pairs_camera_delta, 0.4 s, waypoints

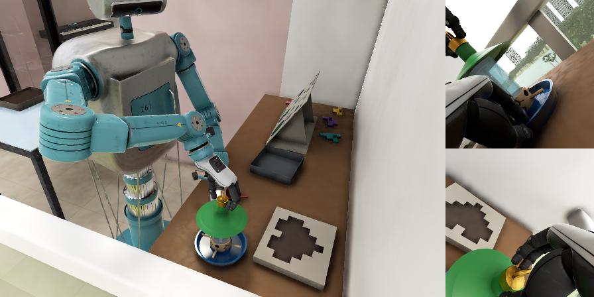R -1 140 806, -3 83 56, 78 37 -51, 40, tips 15 19 124, 24 74 125, 7 74 125. L -17 246 967, 3 100 6, -10 -5 99, 0, tips 15 -41 124, 21 -55 125, 1 -55 125. Base. Camera 757, 3 -84 -55

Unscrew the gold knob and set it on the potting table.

R: position x=+1 y=+1 z=+0 rotation rx=-1.9 ry=+46.0 rz=+30.6 thumb thumb_x=+0 thumb_y=-1 thumb_z=+0 index index_x=+0 index_y=+0 index_z=+0 middle middle_x=+0 middle_y=-1 middle_z=+0 | L: position x=+0 y=+0 z=+0 rotation rx=+0.1 ry=-0.1 rz=+0.0 thumb thumb_x=+6 thumb_y=-43 thumb_z=-29 index index_x=-3 index_y=+33 index_z=-21 middle middle_x=+4 middle_y=+15 middle_z=-8 | base forward=+0 left=+0 turn_left=+0.0
